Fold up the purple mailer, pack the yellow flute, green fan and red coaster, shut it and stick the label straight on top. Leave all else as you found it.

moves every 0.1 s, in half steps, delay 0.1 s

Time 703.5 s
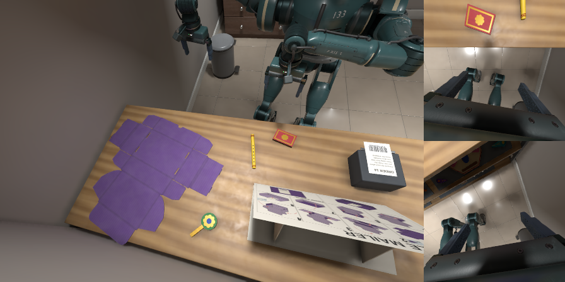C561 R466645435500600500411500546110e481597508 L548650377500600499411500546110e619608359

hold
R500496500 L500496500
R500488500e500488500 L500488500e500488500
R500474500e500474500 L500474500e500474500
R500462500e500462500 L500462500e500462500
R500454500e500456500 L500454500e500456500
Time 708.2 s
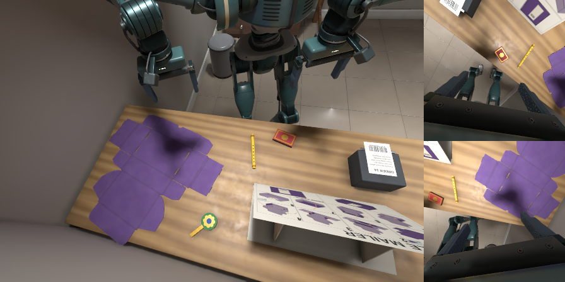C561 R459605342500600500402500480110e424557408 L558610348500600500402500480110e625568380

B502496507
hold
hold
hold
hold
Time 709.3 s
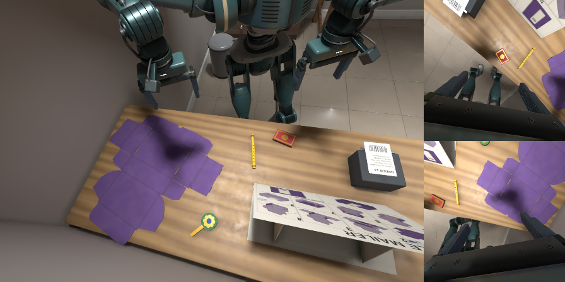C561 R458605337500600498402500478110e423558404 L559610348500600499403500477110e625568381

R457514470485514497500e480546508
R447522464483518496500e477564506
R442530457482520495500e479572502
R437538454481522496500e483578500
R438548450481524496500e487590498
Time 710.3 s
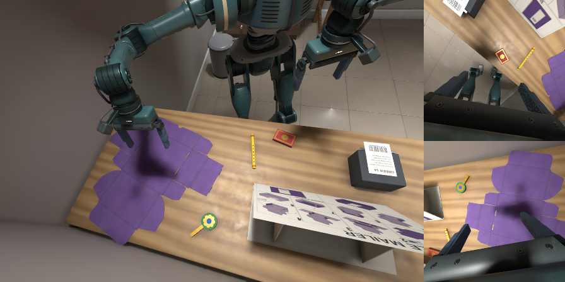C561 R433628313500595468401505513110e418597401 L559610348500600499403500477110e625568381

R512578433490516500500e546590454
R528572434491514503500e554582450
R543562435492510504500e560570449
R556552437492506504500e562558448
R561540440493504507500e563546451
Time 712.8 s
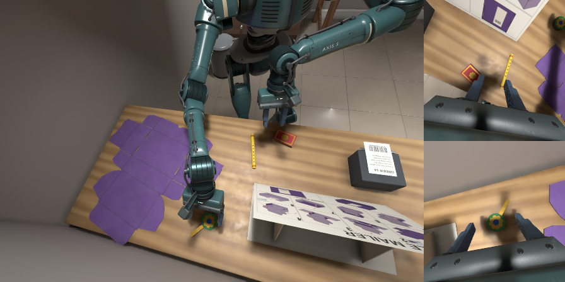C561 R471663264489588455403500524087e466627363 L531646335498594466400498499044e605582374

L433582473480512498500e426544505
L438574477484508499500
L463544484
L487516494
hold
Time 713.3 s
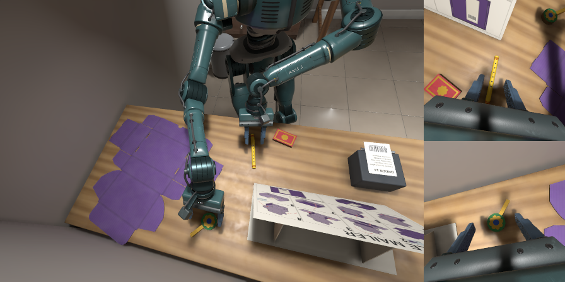C561 R471663264489588455403500524087e466627363 L518663329497589454400500507044e588593376

hold
R500532493 L501530496
R502562487 L500562490
R505578489 L500576490e488562511
R502570494 L501570496e489560512
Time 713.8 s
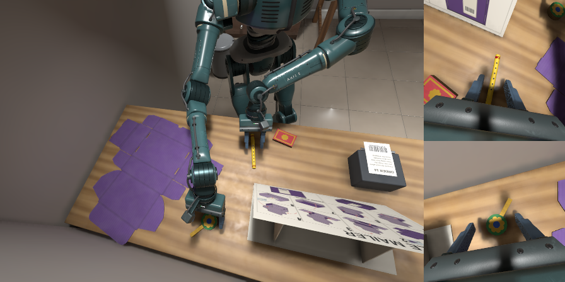C561 R471672263489588455403500524087e468627363 L518672327497589454400500507044e587598376

R501552498 L500550500e495544511
R500528500 L500526500497500501500e498524506
R502512501 L500510500e501512503
hold
R500510500501500498500
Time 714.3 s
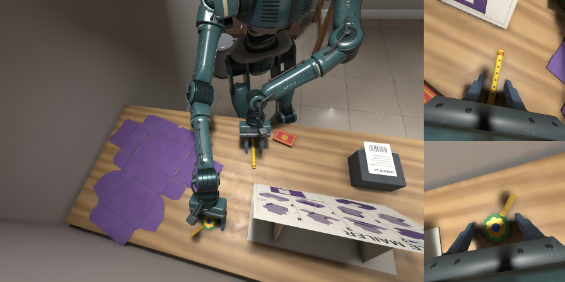C561 R471680262488588454403500524087e472628362 L518680327497588452400500507044e585607378

R500510500501500498464 L500510500502500501466
hold
L496510499503500502500
hold
R508508498
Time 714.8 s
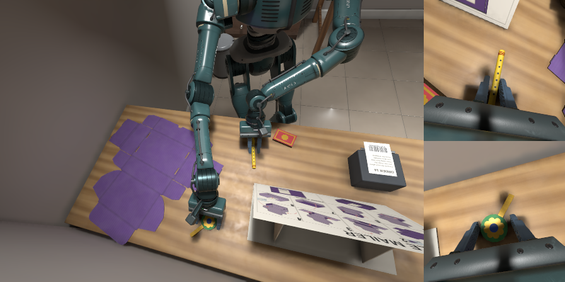C561 R470680263487588454403498524063e471628362 L519680327498588453400501506017e585607378

hold
hold
L497510501502500501497
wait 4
R507474515 L523474494
R512444532 L554442489
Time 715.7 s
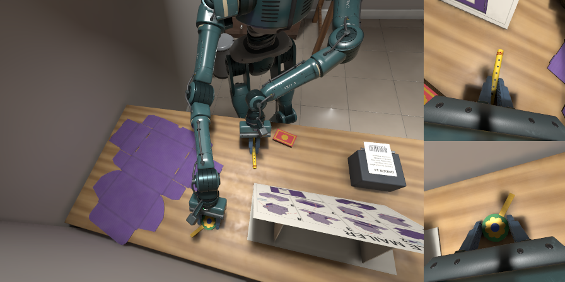C561 R471680262488588454403499524054e472628362 L518680327498588453400501506012e585608379

R512446557 L587446480
R518470576 L604476479e597472489
R520492584 L612496478e599480498
R520498587 L614500476e596484505
R522498588 L612500478e591490512
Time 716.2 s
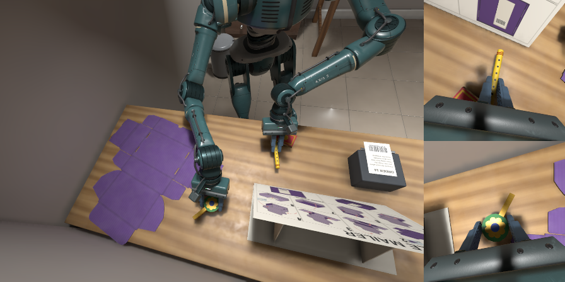C561 R476672278489588454403500524054e460638374 L541671323497588453400500506012e608600375

R523498586 L612500478e590488518
R523500586502500501500 L612502478e586486523
R524500585 L611506477e575494525
R533500583 L596528481e559510526
R543500576 L575548486e538522522
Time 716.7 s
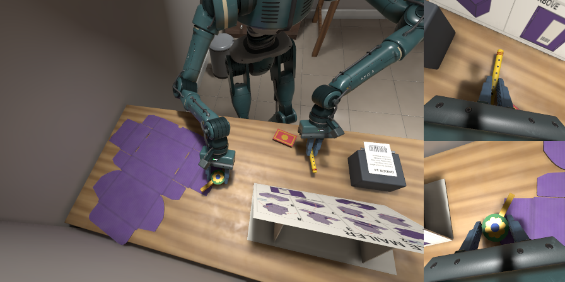C561 R482671301489588454403501524054e452645389 L571672317497588453400500506012e632597380

R559502563 L545544492e518518510
R571502549e525522503 L515524496
R578502535 L501508498
R583500524 L500502500500500500516
R587502514
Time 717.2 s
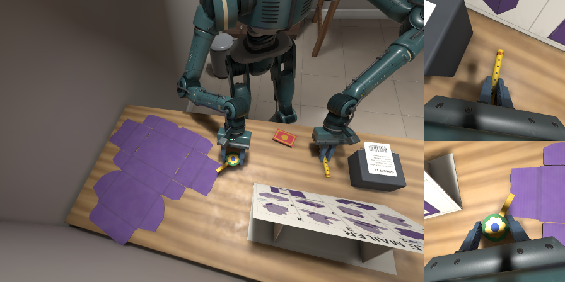C561 R499671316489588454403501524054e457650393 L582679315497588453400500506012e637600383

R586500506 L500494500
R587502497 L501454498
R587502490 L503410499502500501517
R586500484 L519394501516498501500
R584500480 L535402505534498504500
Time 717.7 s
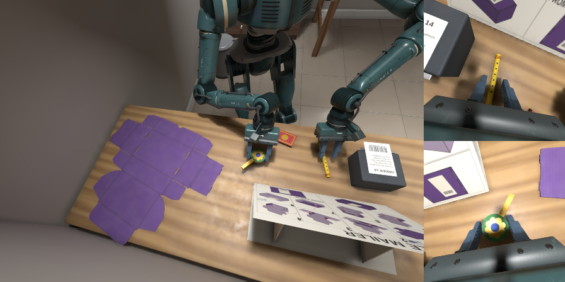C561 R522672317489588454403500524054e474653387 L582670315497589454400500506037e639595384

R585504476 L560414505543498505500
R582510476 L579428506545500505500
R570528480 L592438508545500505500
R552544485500500500500 L588446507543498505500e497480501
R527540492 L554468503527498504500
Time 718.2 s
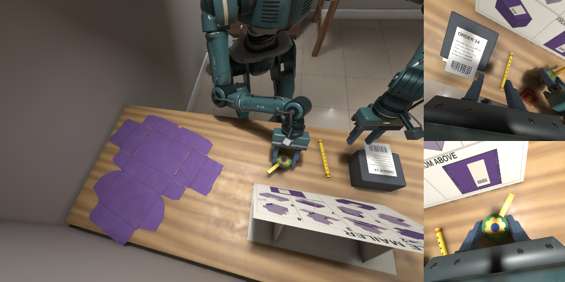C561 R544674312489588454403500524054e493651380 L599648317493599489400493504045e643585386

R508522498 L517490500
R499510502501500498500
R499504502501500498517
hold
L500500500
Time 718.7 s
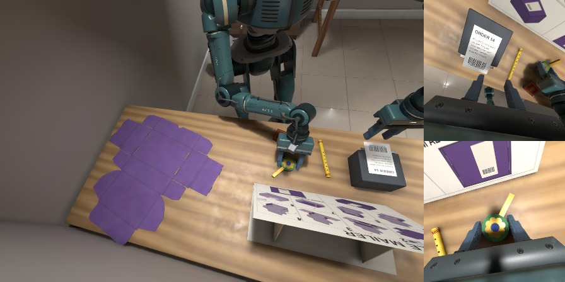C561 R548680311489588454403501524060e496651381 L606643318491600500400491502045e642584385

hold
R496494499
R486460503
R469428506e476490481
R438440513
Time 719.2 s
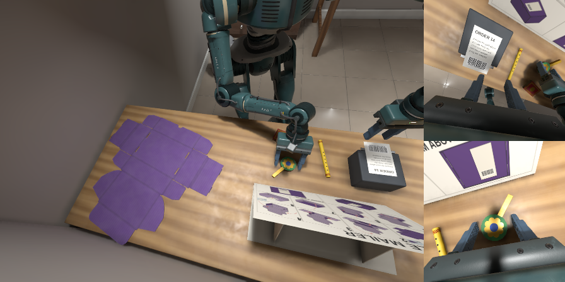C561 R546677311489588455403501524071e495651380 L606643318491600500400491502045e642584385

R408470517499500502473
R393494521
R393502521502500501500
R394504517508496498500
R394504512521490495500
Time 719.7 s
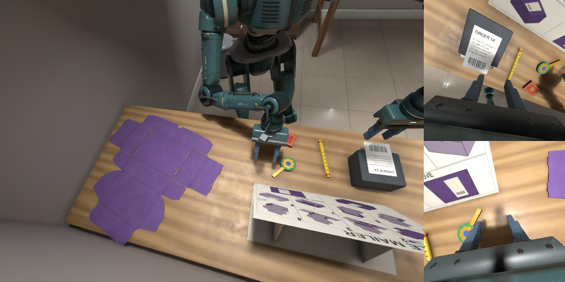C561 R523669316489588455403500524049e476652384 L606643318491600500400491502045e642584385

R396504506536484491500e429474504
R398502500546478486500e437460486
R399500498550476484500e432444472
R409498498549476482500e431432467
R442496499531486487500e457452478
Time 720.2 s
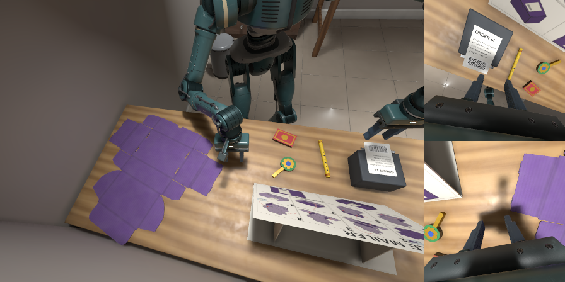C561 R495670317503599486400504508044e456644384 L606643318491600500400491502045e642584385

Re486482493
hold
hold
hold
hold
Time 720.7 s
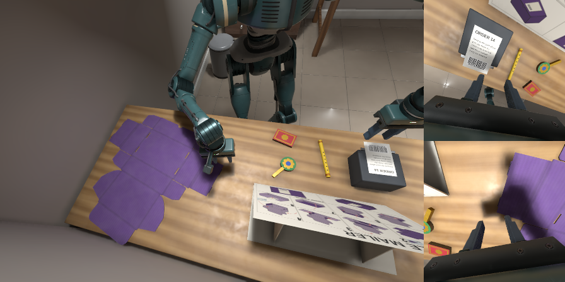C561 R487670317509600500400509503044e451638382 L606643318491600500400491502045e642584385

B499499497
R500500500 B497494488
B493487474
B490481461
B487476450
B484471441
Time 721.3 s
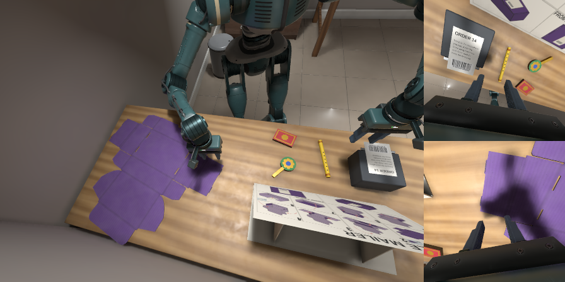C561 R473670322509600499401509510044e441638390 L591644315491600501401491509045e632584380

B482468435
B481467432
B481467431
B482468433
B483470438
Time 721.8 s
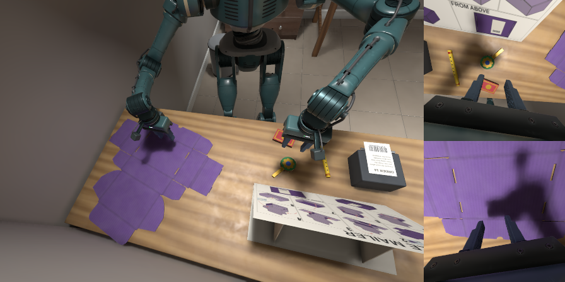C561 R430670346509600497405509531044e411638423 L544643314492600503405491530045e594584367

B485474447
B488479457
B492485469
B496491481
hold
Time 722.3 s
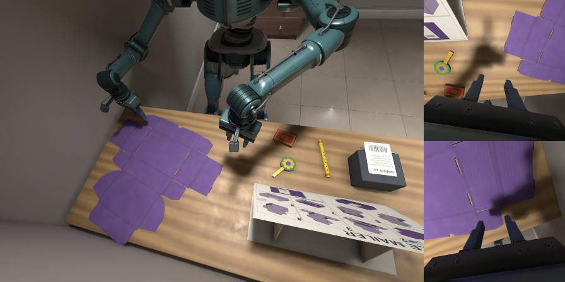C561 R396670377508600495414509550044e394638453 L501643322493600504413491549045e564584364

hold
hold
hold
hold
R502504497 L469524513
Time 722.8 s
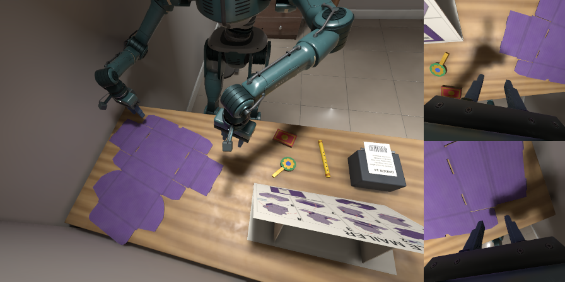C561 R393670380508600495415509551044e393638454 L497643323492600505414491550045e562584364

R503508495e496494499 L438550523
R502510494500498500500e490490500 L424562530
R502508494e490490500 L425560528
R505508493 L429562529
R502508494 L434566525
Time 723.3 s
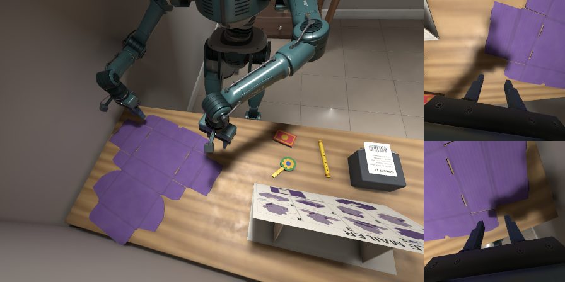C561 R394671379508600496414509551044e392636454 L483655328493600505414491550045e550590365

R502510494500498500500 L448576520
R503508495 L466578513
R503504495 L483552507
L494518501
hold
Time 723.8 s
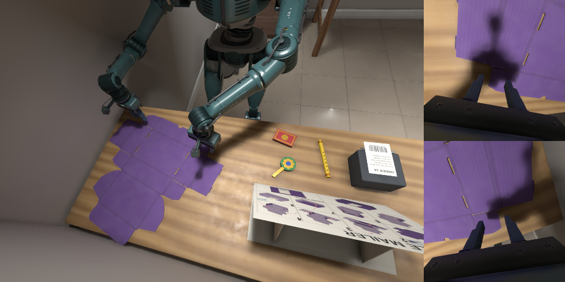C561 R395674377507600496414509550044e393637453 L471673333493600505414491550045e537601369

hold
L502500501500498500500
R502506501 L501504503
R511528505500502500500 L498528511500502500500e493506503
R520550509 L496550519
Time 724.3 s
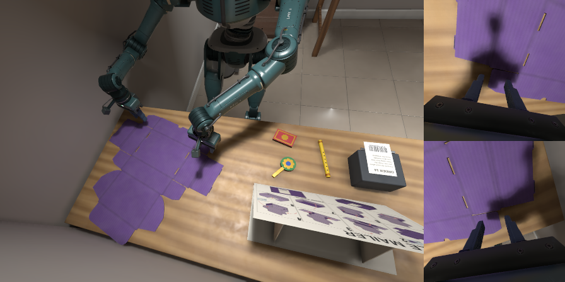C561 R395674377507600495414509550044e393637453 L471674333492600504414491550045e537601369

R517546507 L494544515
R509526501 L495526507
R504512498 L498520503
hold
hold
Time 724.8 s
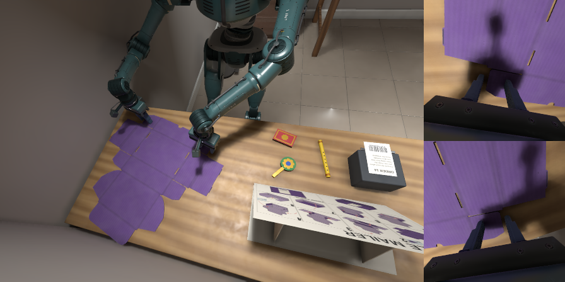C561 R398682379507600495414508551045e395640456 L470680335494600503414493551045e535604370

R502506497 L495512504
R503504495 L494504505
R506504495 L491504506
R510504492 L489504509
R513504492 L486504510
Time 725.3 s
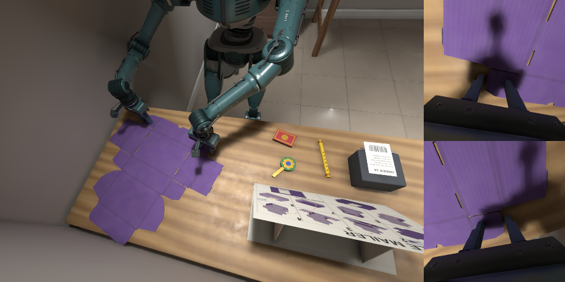C561 R398682378506600496414507551045e395640455 L470680336494600503414493551046e535604370

R513504492 L487504508
hold
L492504504
R504504498499500497500
hold
L494502505
R504500498 L492498504
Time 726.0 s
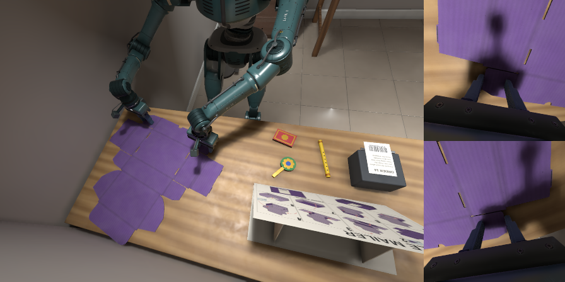C561 R400682378506600496414508551045e395640454 L469680336494600504414493550046e534604370

R507496497 L494494505
R512494501499498497500 L504494512
R522494503 L515494520501498503500
R532498507498496499500 L526498525501496503500
R538500509498492499500 L534498528502494501500
